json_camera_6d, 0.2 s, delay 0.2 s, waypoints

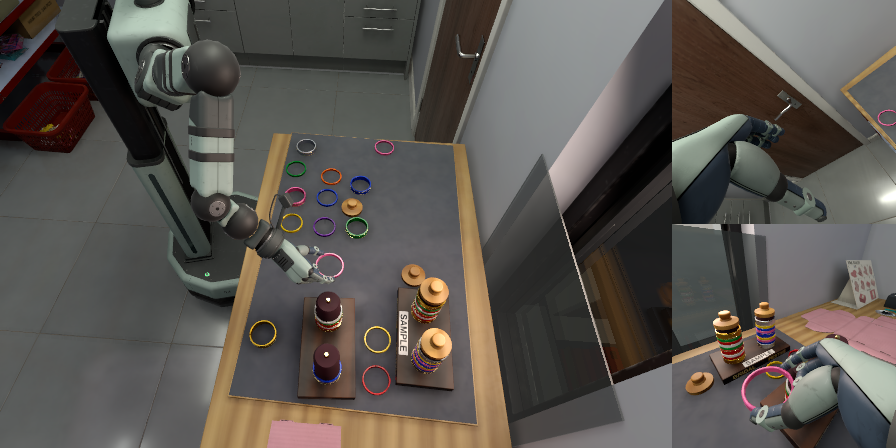R -22 90 825, 67 16 72, 37 77 -52, 36, tips 14 5 105, 13 70 105, 5 36 57, -8 34 51. L -5 -610 970, -1 56 83, -98 14 -11, 81, tips 13 10 103, 18 -89 104, 3 -89 105, -11 -90 102. Base. Camera 893, 1 -56 -83
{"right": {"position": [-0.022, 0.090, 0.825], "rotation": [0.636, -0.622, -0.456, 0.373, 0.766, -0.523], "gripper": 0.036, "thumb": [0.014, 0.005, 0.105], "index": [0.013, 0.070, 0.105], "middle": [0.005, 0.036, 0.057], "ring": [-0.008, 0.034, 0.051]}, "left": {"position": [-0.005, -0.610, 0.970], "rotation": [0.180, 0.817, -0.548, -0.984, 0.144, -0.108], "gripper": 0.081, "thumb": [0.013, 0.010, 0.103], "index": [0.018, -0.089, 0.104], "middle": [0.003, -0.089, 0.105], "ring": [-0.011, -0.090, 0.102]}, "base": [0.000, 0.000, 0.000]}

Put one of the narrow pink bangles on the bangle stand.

{"right": {"position": [-0.022, 0.156, 0.744], "rotation": [0.662, -0.571, -0.486, 0.281, 0.790, -0.545], "gripper": 0.021, "thumb": [0.014, 0.018, 0.104], "index": [0.013, 0.058, 0.105], "middle": [0.005, 0.037, 0.053], "ring": [-0.008, 0.034, 0.049]}, "left": {"position": [-0.005, -0.610, 0.970], "rotation": [0.180, 0.816, -0.549, -0.984, 0.145, -0.107], "gripper": 0.081, "thumb": [0.013, 0.010, 0.103], "index": [0.018, -0.089, 0.104], "middle": [0.003, -0.089, 0.105], "ring": [-0.011, -0.090, 0.102]}, "base": [0.000, 0.000, 0.000]}
